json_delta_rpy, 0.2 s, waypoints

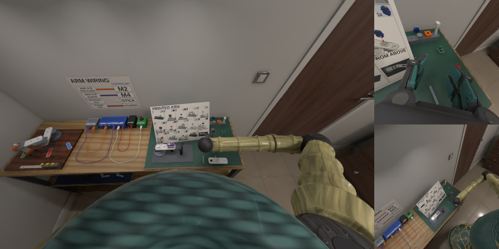R 606 -167 121, 63 -40 -66, -54 -84 -1, 54. Head 4 52. Camera 125 4 883, 61 4 -79, 7 -100 0

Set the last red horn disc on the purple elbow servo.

{"arm": {"position": {"x": 9.9, "y": -48.8, "z": -12.5}, "rotation": {"roll": 0.2, "pitch": 0.5, "yaw": -6.0}}, "head": {"pan": 0.1, "tilt": 0.0}}
